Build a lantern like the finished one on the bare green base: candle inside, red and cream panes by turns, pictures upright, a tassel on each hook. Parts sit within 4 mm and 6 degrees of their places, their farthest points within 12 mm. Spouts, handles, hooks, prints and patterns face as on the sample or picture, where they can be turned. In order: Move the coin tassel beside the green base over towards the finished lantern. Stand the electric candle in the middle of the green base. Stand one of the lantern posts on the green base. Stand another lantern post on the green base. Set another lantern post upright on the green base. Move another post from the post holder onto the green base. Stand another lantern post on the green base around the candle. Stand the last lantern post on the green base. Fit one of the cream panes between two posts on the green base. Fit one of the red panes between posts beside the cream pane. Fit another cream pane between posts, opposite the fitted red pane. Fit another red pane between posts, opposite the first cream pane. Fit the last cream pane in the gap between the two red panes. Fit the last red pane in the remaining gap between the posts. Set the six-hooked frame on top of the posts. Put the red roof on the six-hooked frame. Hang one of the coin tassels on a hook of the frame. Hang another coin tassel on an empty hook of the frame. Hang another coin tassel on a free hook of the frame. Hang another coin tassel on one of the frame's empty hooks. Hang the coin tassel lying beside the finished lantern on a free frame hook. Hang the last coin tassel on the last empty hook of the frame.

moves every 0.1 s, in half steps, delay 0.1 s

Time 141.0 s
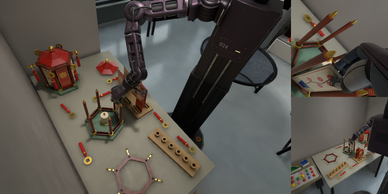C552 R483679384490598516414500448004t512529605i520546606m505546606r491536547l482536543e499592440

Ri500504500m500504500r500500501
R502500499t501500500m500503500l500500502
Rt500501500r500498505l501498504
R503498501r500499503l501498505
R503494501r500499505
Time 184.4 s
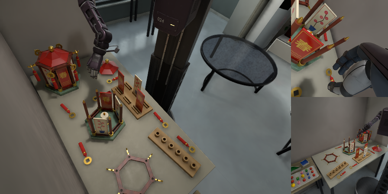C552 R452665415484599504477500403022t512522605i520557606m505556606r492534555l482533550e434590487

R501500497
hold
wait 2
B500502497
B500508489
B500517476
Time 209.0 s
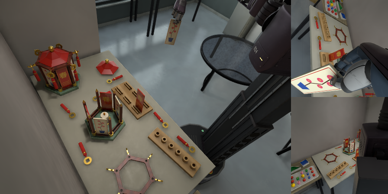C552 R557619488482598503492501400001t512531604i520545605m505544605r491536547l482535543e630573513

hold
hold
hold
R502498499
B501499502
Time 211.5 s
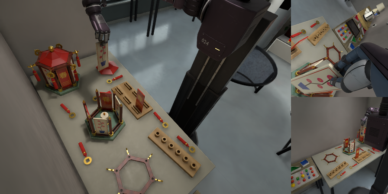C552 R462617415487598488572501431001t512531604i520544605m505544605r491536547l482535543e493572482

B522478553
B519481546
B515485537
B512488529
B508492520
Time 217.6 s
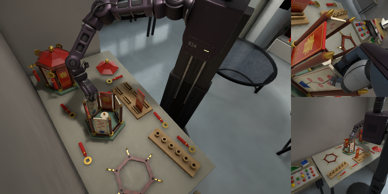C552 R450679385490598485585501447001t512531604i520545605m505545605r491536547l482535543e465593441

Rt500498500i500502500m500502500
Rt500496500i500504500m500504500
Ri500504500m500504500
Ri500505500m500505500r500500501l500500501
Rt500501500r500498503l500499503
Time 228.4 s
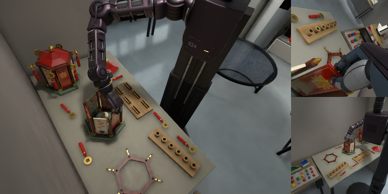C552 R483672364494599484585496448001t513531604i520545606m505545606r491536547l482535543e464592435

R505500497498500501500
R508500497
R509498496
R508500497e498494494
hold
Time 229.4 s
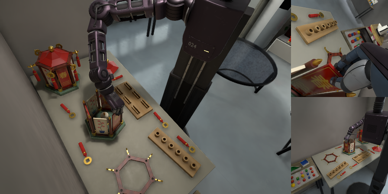C552 R484674364494598484585496448001t513531604i520545606m505545606r491536547l482535543e464592434

R503512501
R502510499
R500510500
R498510501
R498510504i498493497
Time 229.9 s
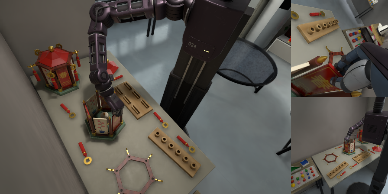C552 R484677364494598484585496448001t513531604i520545606m505545606r491536547l482535543e464594433

R498508504
R498508504
R499506503
hold
hold
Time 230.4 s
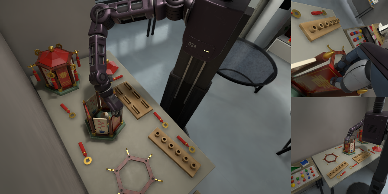C552 R483679365494598484585496448001t513531604i520544605m505545606r491536547l482535543e465596433

R502500499t501508497i499496498m500496498
Rt500503499i500499499m500499499
Rt500499500i500501500m500501500
Rt500497500i500503500m500503500
Rt500496500i500504500m500504500
hold
Rt500499500i500504500m500504500r500500501l500499502
Rt500501500r500499503l501498503
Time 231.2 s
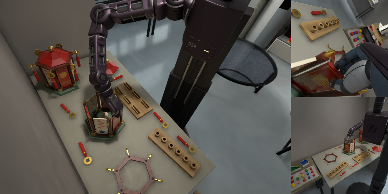C552 R483679364494598484585496448008t513527604i520548605m505548605r491536547l482535543e465596433

Rt500501500r501497504l501498505
R503494501r500499505l500499503
R503490501
R503486501r500501503l500500501
R503486501r500500502l501500501
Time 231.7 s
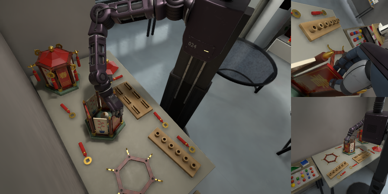C552 R483679364494598484585496448011t512527604i520551605m505551605r492534552l482533547e464595433

R502486499r500500502l501500501
R502484499l500500501
R502482499l500500501
R503478501l500500501
R503478501
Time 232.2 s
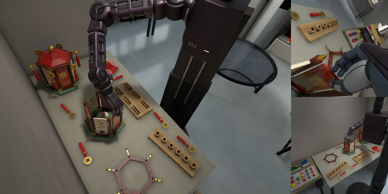C552 R483675364494598484585496448011t512527604i520551605m505551605r491534555l482533549e464593435

R503478501
R504486499
hold
R502498499
R502498499
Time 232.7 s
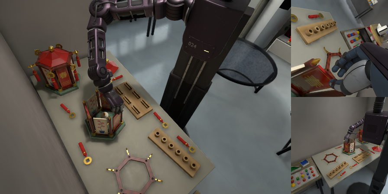C552 R483671365494598484585496448011t512527604i520551605m505551605r491534555l482533549e463591436

hold
R506502498t500497500i500504500m500503500
R509508496
R511520495t500497500i500503500
R508534497
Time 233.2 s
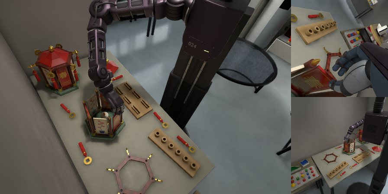C552 R483671364494598484585496448015t512526604i520554605m505553605r491534555l482533549e464592435

R504538499
R503530501e503514491
R500518500t500505500i500496500m500495500e502506492
R498508501
R497500502i500496500m500494500
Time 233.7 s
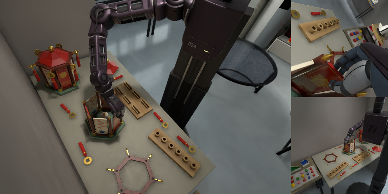C552 R484679364494598484585496448016t512525604i520554605m505554606r491534555l482533549e464595433

R498498504t500504500i500495500m500494499
R498498504t500504500m500494499
R499500503t500504500i500495500m500495500
Rt500499500i500495500m500501500
Ri500495500m500501500
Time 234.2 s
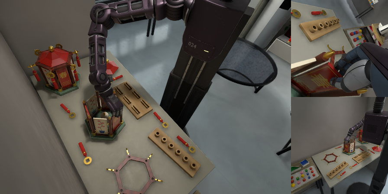C552 R483679365494598484585496448003t512530605i520547605m505546606r491534555l482533549e465595433

Rt500504499i499499500m500497499
Rt501511497i499499499m500495498r500500499l501500499
Rt501506499m500498499
Rt500498500i501499500m500501500r500500501l499500500
Rt500495500i501501500m500503500r500500501l499500501
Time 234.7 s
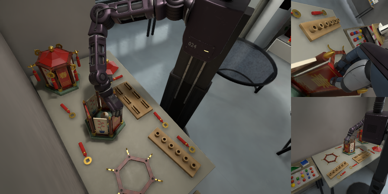C552 R483679365494598484585496448002t512531605i520546606m505546605r491534554l482533549e465595433

Rt500494500i500503500m500505500l500500501
hold
Rt500499500i500506500
Rt500502500i500504500
hold
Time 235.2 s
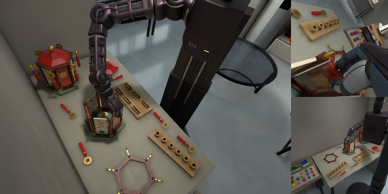C552 R483679365494598484585496448012t512525605i521550606m505551605r491534555l482533550e465595433

R503496501i499500500
R502492499
R502488499
R503486501
R503486501
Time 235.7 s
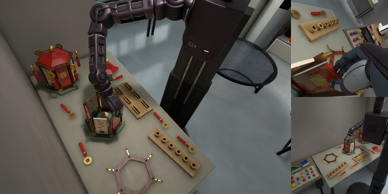C552 R483678364494598484585496448011t512527605i520551606m505551605r491534555l482533550e464595433

R503484501
R502482499
R503480501
R502478499
R502478499
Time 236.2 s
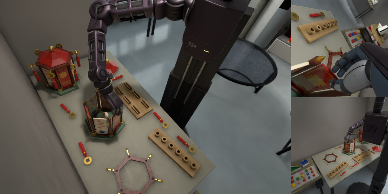C552 R483674365494598484585496448011t512527605i520551606m505551605r491534555l482533550e464593435

R503482498
R503490501
R503496501
hold
hold
R511504495t500497500i500503500m500504500
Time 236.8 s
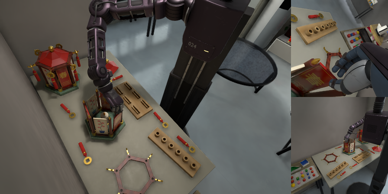C552 R483671365494598484585496448011t512527605i520551606m505551605r491534555l482533550e463591436

R518510491
R518524491i500503500
R512536492
R506538498
R504530499t500506500i500494500m500495500
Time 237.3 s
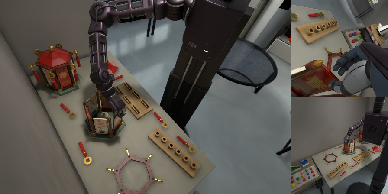C552 R485676363494598484585496448017t512524605i520554606m505555605r491534555l482533550e464594433

R500516500i500494500
R498504501t500506500i500494500m500494500
R495498503t500506500i500494500m500494500
R496498505t500505500i500494500m500494500
R496500505i500494500m500494500
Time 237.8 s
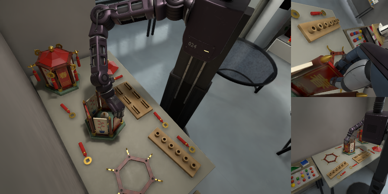C552 R484679363494598484585496448003t512531605i520547606m505547606r491534555l482533550e465596433

R496500505t501504499i499497499m500498499
R493500504t501510496i499496497m500497497r500500499l501500499
R495500503t502515494i499496497m499496496r500500497l501500498
Rm499496498
Rt501512496i499494498l501500498
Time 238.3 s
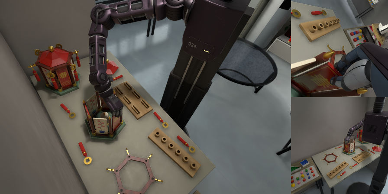C552 R483679364494598484585496448001t513533605i520546606m505546605r491534554l482533548e465596434

Ri498493498m500495498r500500498l500500498
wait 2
Rt501509497i499495498m500496498r500500498l500500499
Rt500503499i500498499m500499499r500501500
Rt500499500i500501500m500501500r500500501l500500501
Rt500497500i500503500m500503500
Rt500495500i500505500m500505500
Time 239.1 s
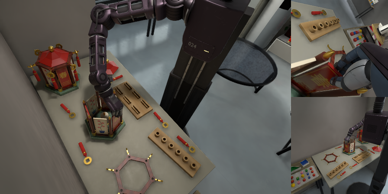C552 R483679364494598484585496448003t512531605i521546606m506547605r492534551l482533546e465596434

hold
Rt500498500i500504500r500500501l501500501
Ri500501500r500500502
Rl500500501
R503496501r500500502l500500501
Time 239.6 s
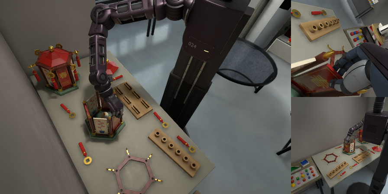C552 R483679364494598484585496448012t512527605i520552606m506552605r492534553l482533547e465596434

R503490501m500499500l500500501e497488502
R503486501l500500501
R502486499r500500501l500500502
R503486501
R503484501
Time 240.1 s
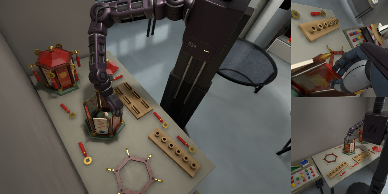C552 R483677365494598484585496448011t512527605i520551606m506551605r492534555l482533549e464594434

R503482501
R503480501
R502476499
R502478499
R502486499
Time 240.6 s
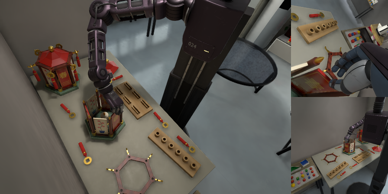C552 R483672365494598484585496448011t512527605i520551606m506551605r492534556l482533550e464592435

R503494501
hold
hold
R498506501t500497500i499503500m500504500
R495514503
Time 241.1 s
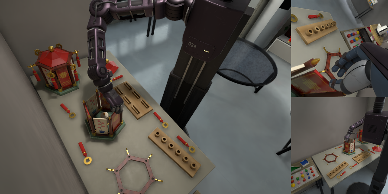C552 R483671365494598484585496448011t512527605i520551606m506551605r492534556l482533550e463591436

R498528504
R501538502
R503534501
R502524499t501507500i500494500m500495500
R503512498
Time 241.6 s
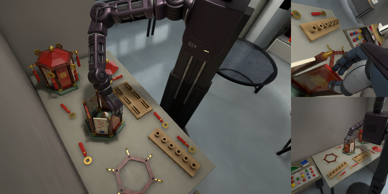C552 R482678365494598484585496448017t512524605i519554606m506555605r492534556l482533550e464595435

R507504496t500507500i500493500m500495500
R508500497t500506500i500493500m500495500
R508500497t500506500i500493500m500495500
Rt500501500i500497499m500494500
Rt500503499i500497499
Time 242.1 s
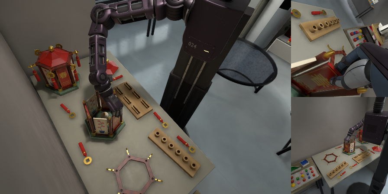C552 R483679365494598484585496448003t513532606i520546607m506547606r492534556l482533550e465596434

Rt501510497i499494498m499498499r500500499l500500499
Rt501516495i499492498m499498498r500500497l501500498
Rt501517494i498492497m499496497
Rt501511496i498493498m500497498r500500499
Rt500503499i499498499m500498499r500500501l500500501
Rt500498500i500501500m500501500r500500502
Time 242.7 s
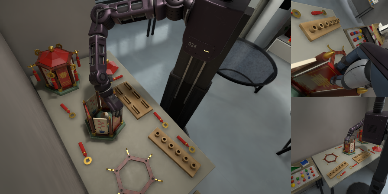C552 R483679365494598484585496448001t512533605i521546607m505546606r492534553l482533548e465596434

Rt500496500i500503499m500503500
Rt500495500i500506500m500506501
Rt500495499i500510499m500505500
Rt500498499i499506499
Ri499502499m500500499
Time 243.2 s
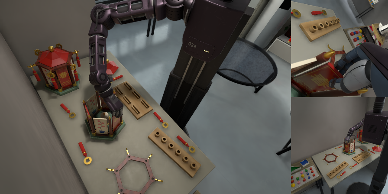C552 R483679365494598484585496448009t512527605i521548606m505550606r492534555l482533550e465596434

Rt500501500i500499500
R503494501t500501500
R503490501i500499500
R502486499
R502484499e496486501
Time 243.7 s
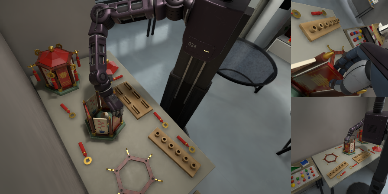C552 R483678365494598484585496448012t512527605i520552605m505551605r492534555l482533550e465596434

R502484499
R503484501
R504482499
R503478501
R502476499
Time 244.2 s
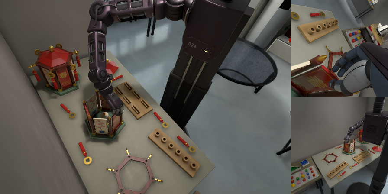C552 R483675365494598484585496448012t512527605i520551605m505551605r492534555l482533550e464593435

R503478501
R502486499
hold
hold
hold
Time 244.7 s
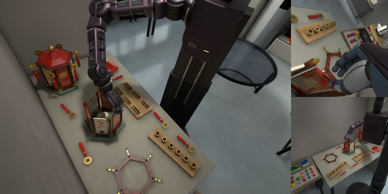C552 R483671365494598484585496448012t512527605i520551605m505551605r492534555l482533550e463591436

R504486499t500494500i500506500m500506500
R505474497500502500500t500490500i500511500m500511500
R514468486500512500500
R524474472501522497500
R534502460502532496500
